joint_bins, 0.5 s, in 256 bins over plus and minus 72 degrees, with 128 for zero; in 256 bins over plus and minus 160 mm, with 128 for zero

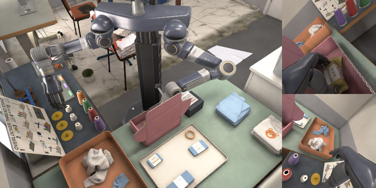R joints 64 83 -56 91 89 -88 -10, 502 -292 295, 0 0 -100, 82 57 0, 96, tips 15 -12 123, 21 106 124, 4 106 125, -13 107 122, -28 104 102. L joints 75 69 -111 121 52 -48 15, 386 156 52, 0 0 -100, -76 65 0, 71, tips 16 -3 124, 21 -89 125, 4 -89 125, -12 -88 122, -28 -85 109. Torso joints 541. Base. Camera 1034 331 1077, -61 -23 -76, -26 96 -8

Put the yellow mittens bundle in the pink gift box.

128 128 128 128 128 128 128 255 128 128 128 128 128 128 128 128 128 128 128 128 128 128 128 128 128 128 128 128 128 128 214 128 142 128 128 118 128 128 121 129 128 123 128 128 126 128 128 128 128 128
